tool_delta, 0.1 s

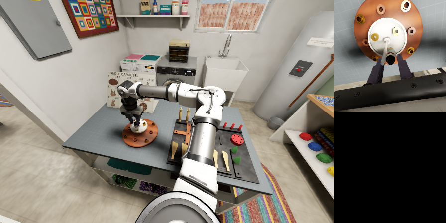R -190 484 450, -2 100 0, 98 2 -22, 32. Base. Camera 1441, 0 66 75, 100 0 0

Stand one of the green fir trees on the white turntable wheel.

R500500495
